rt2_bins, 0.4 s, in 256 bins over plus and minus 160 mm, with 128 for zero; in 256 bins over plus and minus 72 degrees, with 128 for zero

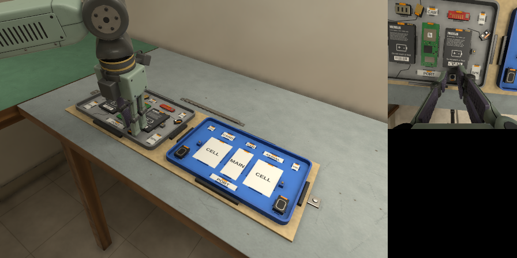R 627 27 31, 14 -3 -99, -23 -97 0, 22. Camera 219 -205 381, 77 16 -62, 26 -96 7

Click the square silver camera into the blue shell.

0 128 128 126 128 128 128 208
